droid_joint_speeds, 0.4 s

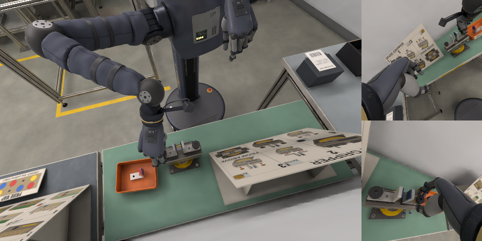R joints -32 117 31 120 71 -70 86, 499 -368 128, -1 0 -100, 84 -54 -1, 26, tips 14 27 124, 24 67 125, 7 69 126, -10 41 57, -22 42 51. L joints 128 13 -78 115 95 -94 93, 353 -55 294, 0 0 -100, -98 20 0, 19, tips 15 -23 124, 15 -71 125, 7 -43 74, -10 -41 66, -22 -39 59. Torso joints 617. Camera 677 -333 668, -43 12 -90, 42 90 -8

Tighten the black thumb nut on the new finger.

[0.18, -0.55, -0.03, -0.23, 0.69, 0.61, -2.40, 0.79, 0.006, 0.013, 0.000, -0.002, -0.007, 0.000, 0.000, -0.016, -0.002, 0.000, -0.003, 0.022, 0.001, -0.007, 0.022, 0.00, 0.00, 0.00, 0.00, 0.00, 0.00, 0.00, 0.80, 0.000, 0.000, 0.000, 0.000, 0.000, 0.000, 0.000, 0.000, 0.000, 0.000, 0.000, 0.000, 0.000, 0.000, 0.000, 0.000]
